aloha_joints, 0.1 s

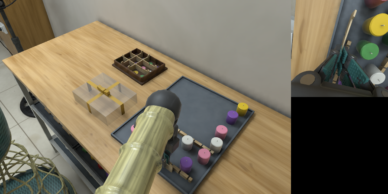R joints 151 80 24 122 -85 -81 -67, 554 -483 40, -1 0 -100, 98 22 -1, 3. Torso joints 540. Base. Camera 307 -778 675, 40 60 -69, 81 -58 -3
[2.640, 1.396, 0.417, 2.123, -1.479, -1.420, -1.167, 0.03, 0.540, 0.000, 0.000, 0.000]

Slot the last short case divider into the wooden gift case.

[2.640, 1.396, 0.418, 2.123, -1.479, -1.419, -1.167, 0.00, 0.540, 0.000, 0.000, 0.000]
